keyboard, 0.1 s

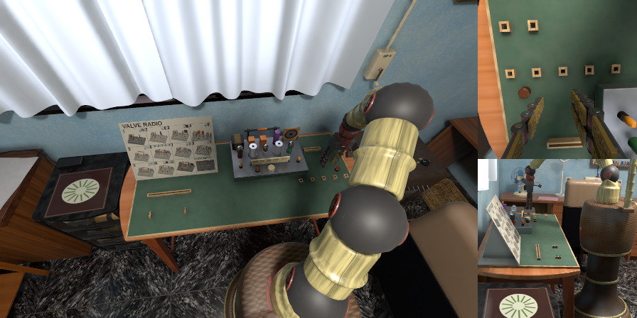R 444 855 586, -1 100 0, -99 -1 -12, 48. Base. Camera 960, 0 82 58, 100 0 0

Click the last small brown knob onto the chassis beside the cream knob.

> d19 f6 w2 q1
